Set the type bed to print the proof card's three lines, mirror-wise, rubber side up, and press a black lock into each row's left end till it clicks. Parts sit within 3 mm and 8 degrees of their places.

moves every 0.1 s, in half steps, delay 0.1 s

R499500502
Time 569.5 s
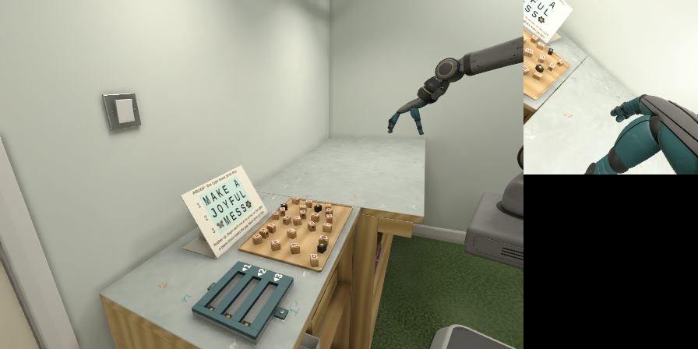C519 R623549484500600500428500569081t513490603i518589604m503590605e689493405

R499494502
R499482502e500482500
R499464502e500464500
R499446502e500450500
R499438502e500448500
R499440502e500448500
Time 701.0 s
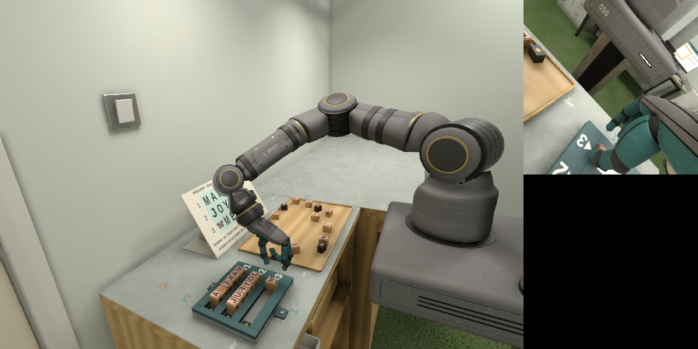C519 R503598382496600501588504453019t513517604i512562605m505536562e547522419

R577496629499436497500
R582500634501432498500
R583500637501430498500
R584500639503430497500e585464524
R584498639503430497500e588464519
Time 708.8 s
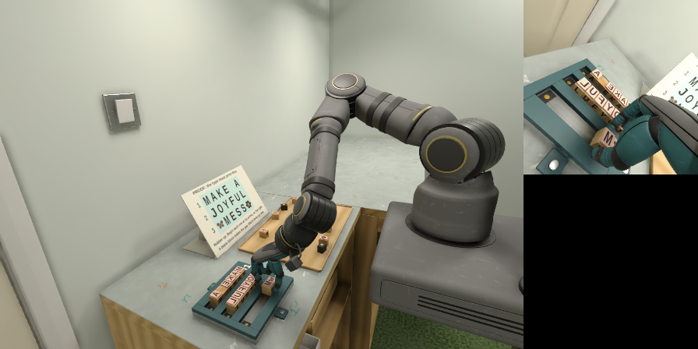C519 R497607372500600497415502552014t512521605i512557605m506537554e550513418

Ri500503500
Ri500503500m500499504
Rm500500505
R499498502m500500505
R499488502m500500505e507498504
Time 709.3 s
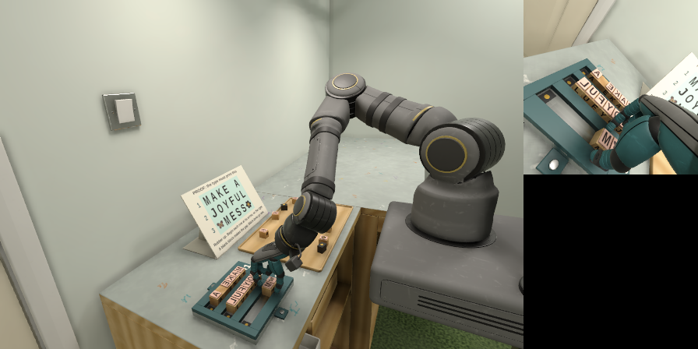C519 R497607372500600497415502552019t512517604i512561605m506537558e550513418

R499474504
R499462510500496500500m500500503
R499458525500490500500
R500462552502480501500
R504468583502468501500e595458530
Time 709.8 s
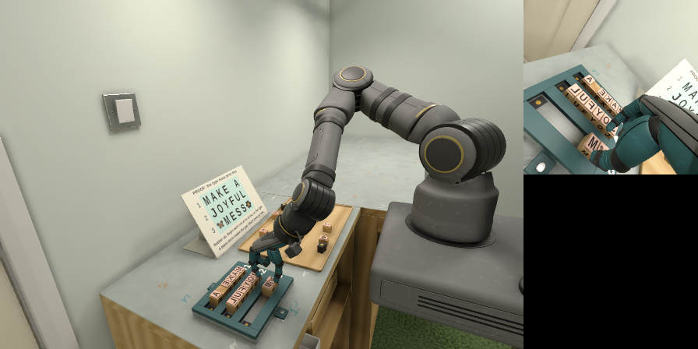C519 R496600376500600498412501547020t512517604i513561605m506537562e557507420

R517480612502454501500e626460533
R535492630500444500500e638458522
R558504631500440500500e632454501
R572510619502440501500e609456486
R580516594502448501500
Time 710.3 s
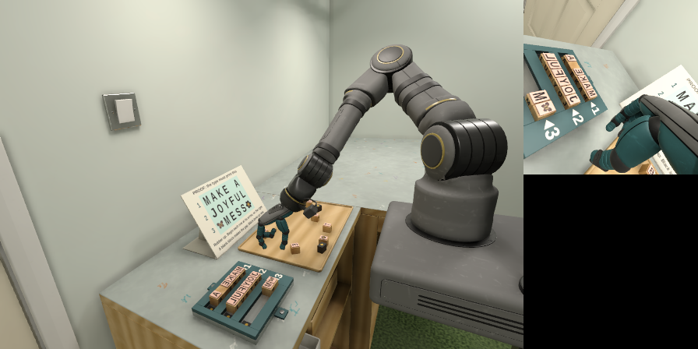C519 R503598399501600499401501514020t512517604i513561605m506537562e579499424

R574518571500458500500
R557520545500470500500
R540520527500482500500
R522514511500490500500
hold
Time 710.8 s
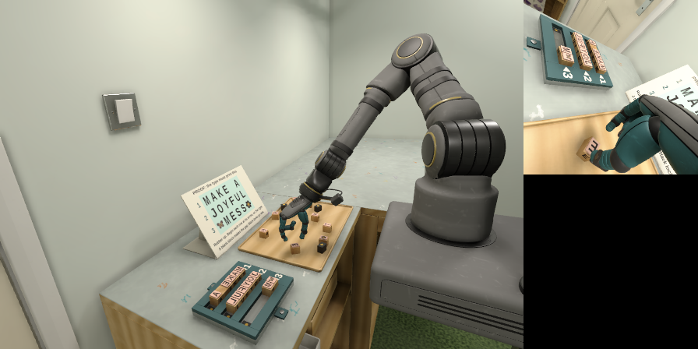C519 R516602412500600500401500488020t512517604i513561605m506537562e593496422

hold
hold
R498516499
R498532499t500503500i500497500
R498542499t500505500i500495500
R499538502t500505500
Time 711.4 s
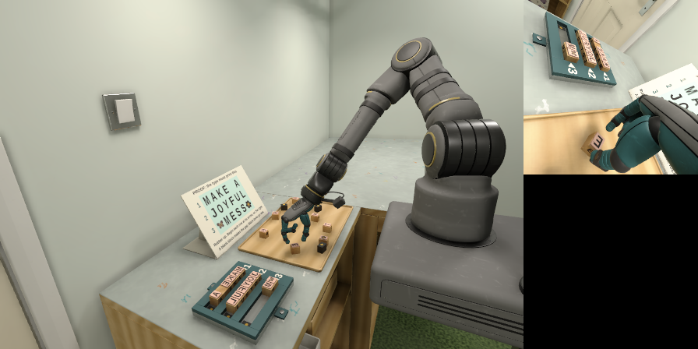C519 R517605412500600500401500487019t512517604i513561605m506537562e593498423

R500524500t500505500i500495500
R500512500t500504500i500495500
Rt500499500i500499500
Rt501504499i501496499
R499492502t501508498i501492498m500500497
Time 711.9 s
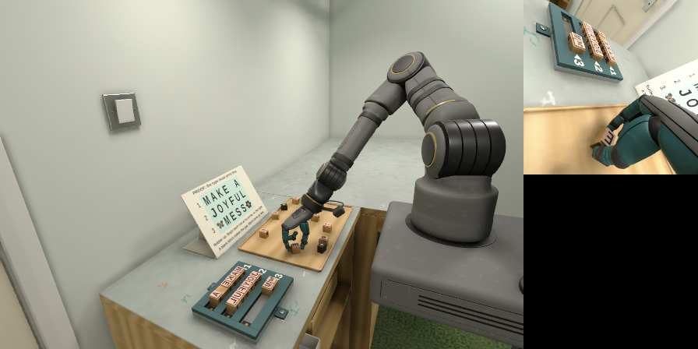C519 R517610412500600500401500487012t512522605i512556606m506537562e593504427

R500482500t501511497i501490497
R496464499500502500500
R489452495500504500500t501511497i502489497m500500497
R471446480501510498500
R451450464499520496500m500500497e456456465
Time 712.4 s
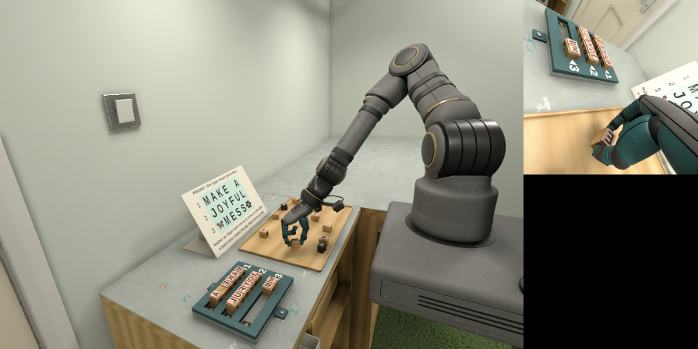C519 R516604412500600500401500489010t513523604i513555605m506537558e591496422

R429462438500532494500m500500497
R415474415499542491500
R415486390499550491500
R422494373499554491500m500500498e376530488
R441498366499554491500e378536481
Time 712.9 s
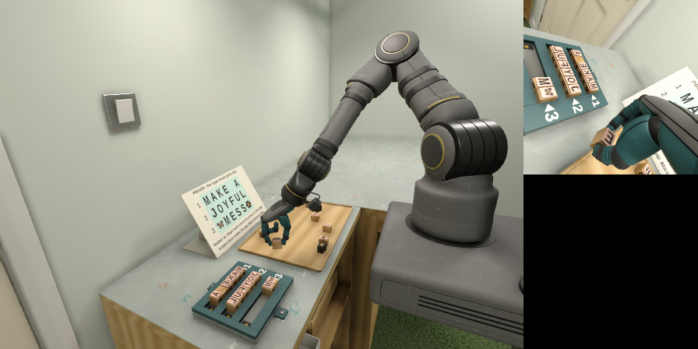C519 R502597398505600499401506513010t513523604i513555605m506537555e577493418

R461500370499548491500e384536468
R480500389498540493500e403528461
R492502412499530496500e425522464
R499510441499520497500
R502520465498512499500
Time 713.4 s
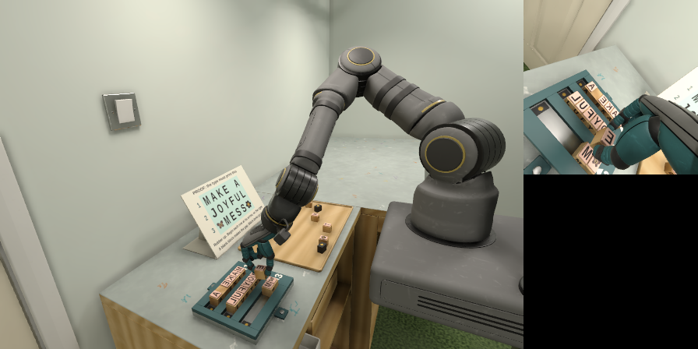C519 R493597371510599495411512545010t513523604i513555605m506537553e554500412

R503528484
R501532496500502500500
R500524500
hold
hold
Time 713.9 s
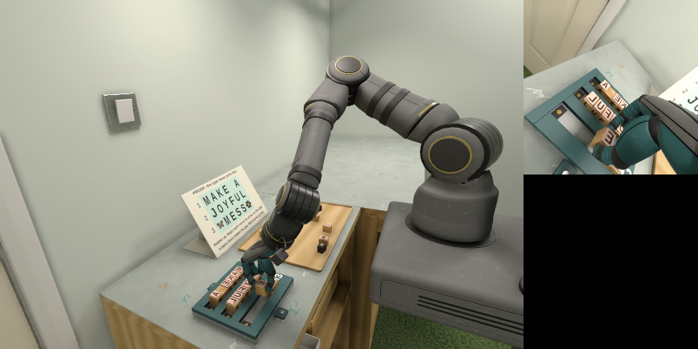C519 R493603367511599494414512550010t513523604i513555605m506537553e547504410

hold
R501504503500502500500
R503510505502504501500
R503514505
R503512505
R501508504
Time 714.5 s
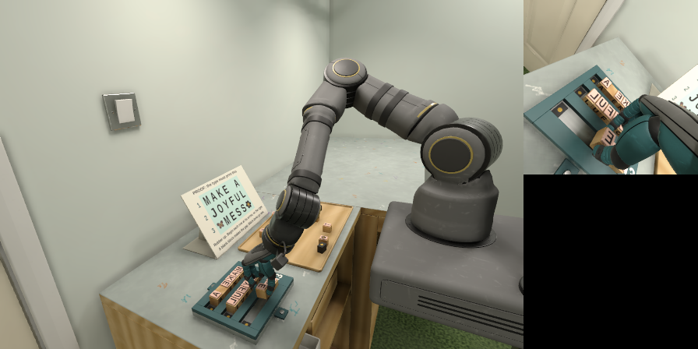C519 R494605367510599494415512551010t513523604i513555605m506537553e546506410

R498504506
R499502504503500503500
R501502503504500508500
R506504500508500513500
R508504500511500518500
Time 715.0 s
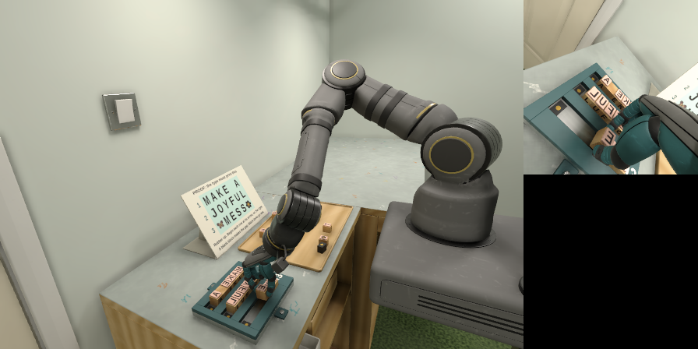C519 R494606368508600496415509552010t513523604i513555605m506537553e545506409

R506502502508500515500
R504500501t501508498i501492498m500501499
R503500503501500503500t500503499i500497499m500500499
Rt500499500i500501500m500499500
Rt500499500i500501500m500499501
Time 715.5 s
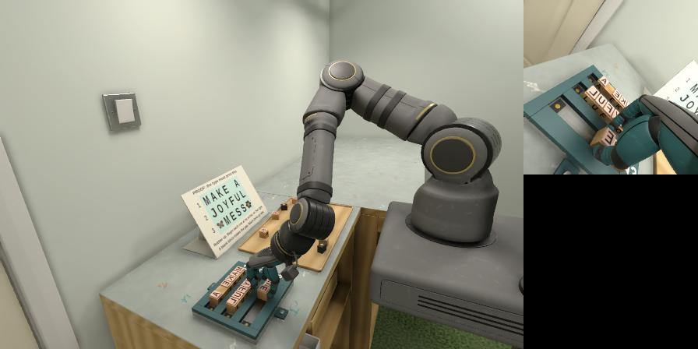C519 R494607368500600501414500552011t513523604i513555605m506538553e544506408

Rt500498500i500502500m500500501
Rt500497500i500502500
Rt500496500i500504500
R499500502m500500501
Rm500499505
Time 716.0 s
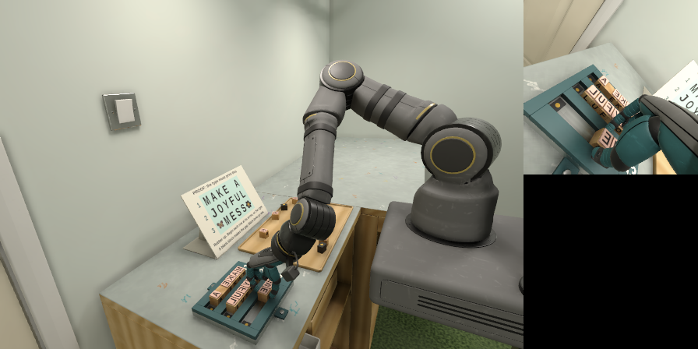C519 R495607368500600501414500552016t513520604i513559605m506537554e544506408

Rm500500505
R500498500t500499500m500500505
R502486501m499500504
R501474503e515486505
R501462509m500500502
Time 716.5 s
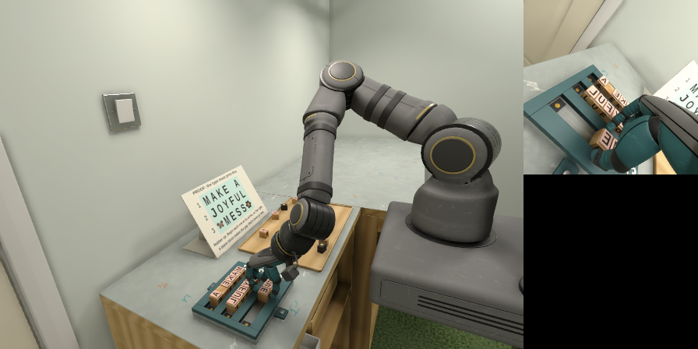C519 R494606368500600501414500552019t513518604i513561605m506536560e544506408

R502458520500498500500
R505462545500496500500
R509468572500494500500m500500501
R512480604500490500500e585464535
R515490626500488500500e595470538
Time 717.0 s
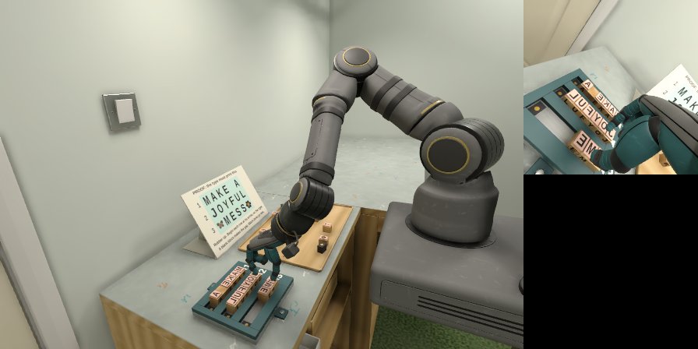C519 R495598374500600501413500550019t513517604i513561605m506536562e553499411

R516496643498488499500e597476537
R518498650498486499500e592478527
R519500653500486500500e581484517
R519500653500486500500e566488510
R519500653500486500500e549492505
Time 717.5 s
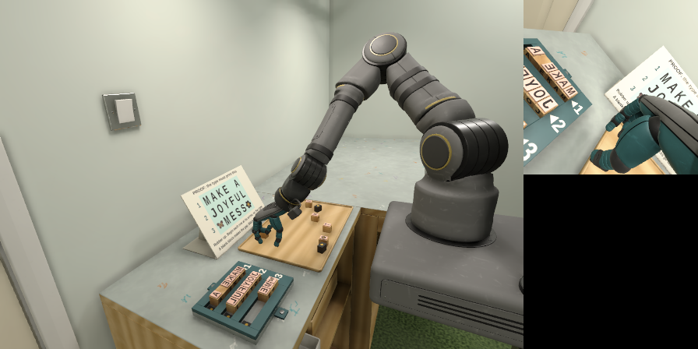C519 R499597404500600500409500541019t513517604i513561605m505536562e573493417

R517500652500486500500e529494501
R517500652500486500500e507496498
R516500650500486500500
R516502643500488500500
R515506634500488500500
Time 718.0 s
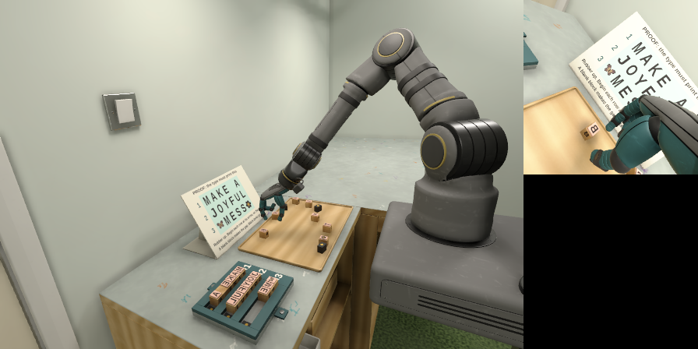C519 R503597437500600500405500531019t513517604i513561605m505536562e578492418

R513512613500490500500
R511518592500492500500
R508520563500494500500
R505520539
R502514520
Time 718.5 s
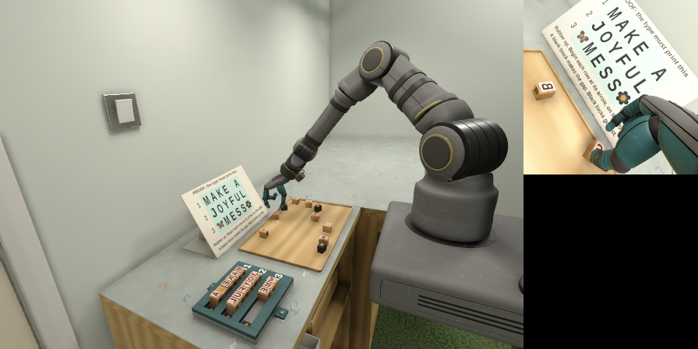C519 R505600461500600500403500524019t513517604i513561605m505536562e573498421

hold
hold
hold
R498516499
R498530499500498500500t500502500i500497500
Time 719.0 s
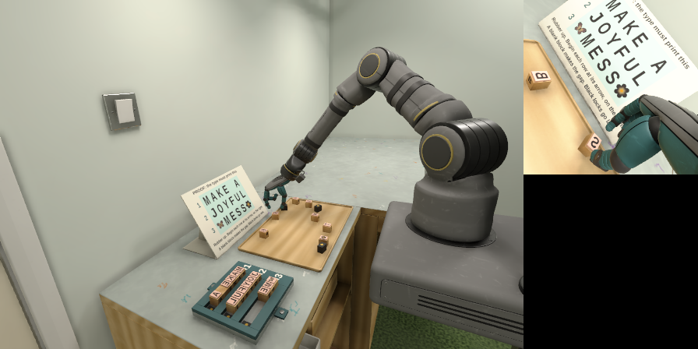C519 R506602463500600500403500524019t513517604i513561605m505536562e572500422

R500540500t500504500i500495500
R500536500i500495500
R500524500t500504500i500495500
R499512497t500503500i500495500
Rt500503500i500495500
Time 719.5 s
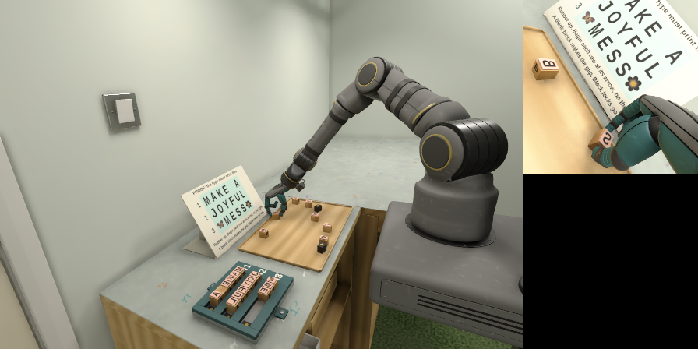C519 R506609463500600500403500523012t513521604i513556606m505536562e573505426

R500500500t500502500i500497499
R500494500t501506499i501493498m500500498
R500484500t501511497i502490496m500500497
R501464498500498500500
R499450491500494500500t501512497i501490497m500500497
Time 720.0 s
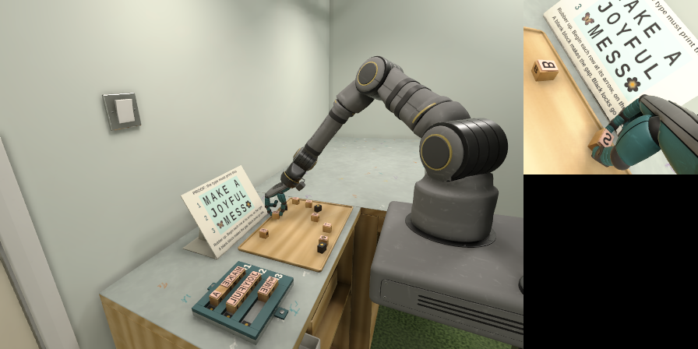C519 R506608463500600500403500523011t513522604i513554605m505536560e573504425

R495446475500480500500m500500497
R493450456501464498500
R491464428499440496500m500500497
R486476405499422496500
R483490386499406496500
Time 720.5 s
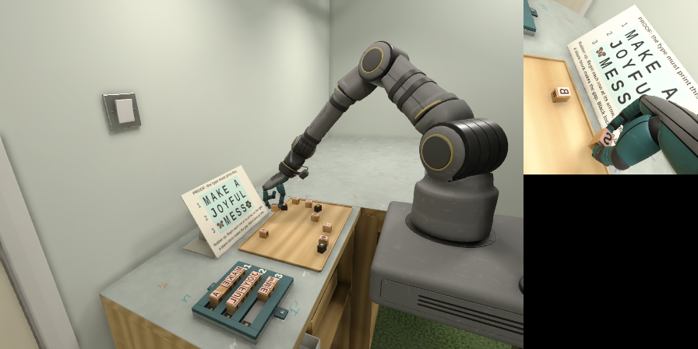C519 R504598454502600500400502498010t513523604i513554605m506536556e572497420

R480496374499398496500i502489497m500500498e469500486
R482500371501394496500
R480500368501392496500
R481500366503390497500m500501499
R481500366503390497500
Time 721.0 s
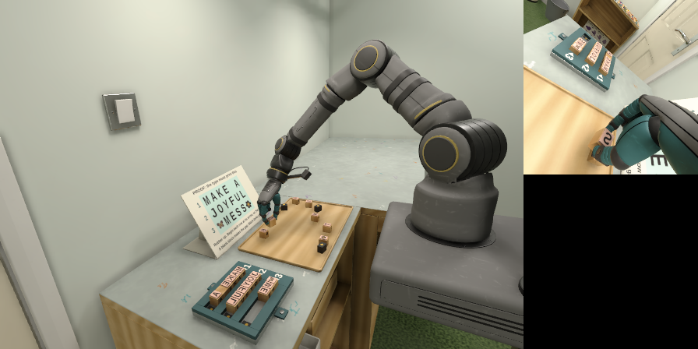C519 R500597427503600504430505429010t513522604i513554605m506536554e566496417

R483500367503392497500
R482498369503392497500
R482498369505392497500
R482498369504392499500
R483500367504392501500
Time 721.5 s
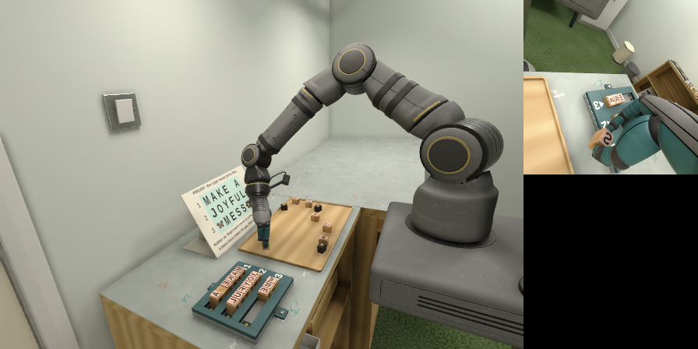C519 R496597398500600509505509400011t513522604i513554605m506537553e554499411

R482500371504394501500
R484500378504400501500
R486498389504408501500
R491498409501426503500
R492500431501442503500
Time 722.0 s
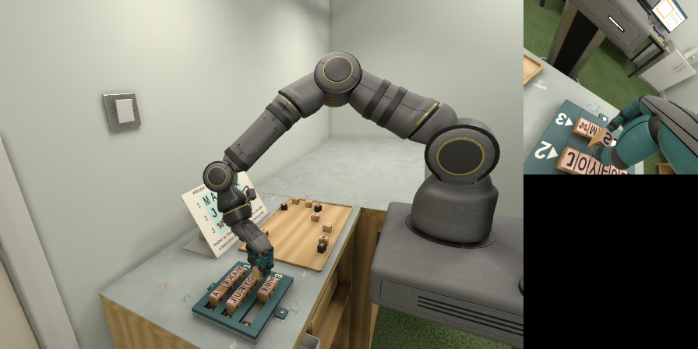C519 R492597371492599508572512432011t513522604i513554605m506537553e540503398

R495508456499464502500
R498518474500478500500
R499528489500490500500
R499532497
R500524500
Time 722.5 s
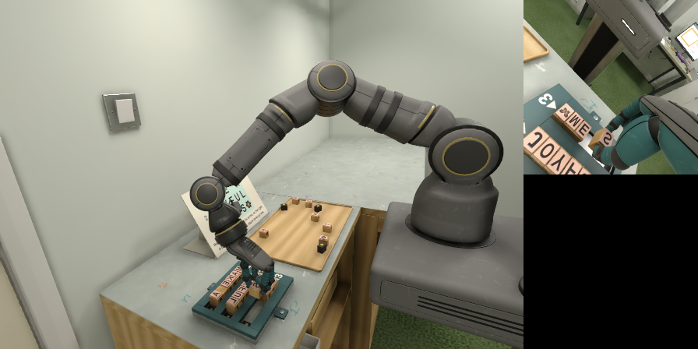C519 R491600363490599506586512450011t513522604i513554605m506537553e534507392

hold
R501502503
hold
hold
hold
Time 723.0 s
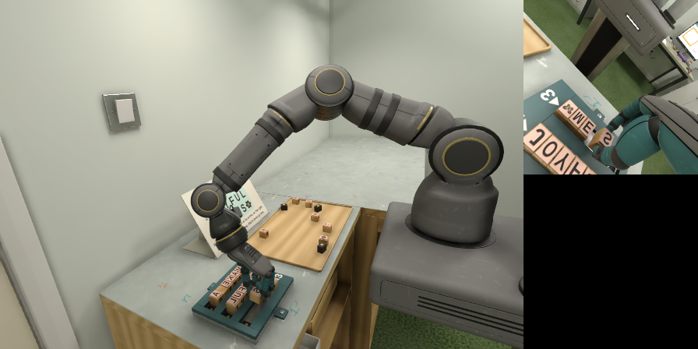C519 R491603363489599507586512450011t513522604i513554605m506537553e533509392

hold
R504504501503502503500
R506508502507504504500
R508510502507504504500
R505510504
R505508504
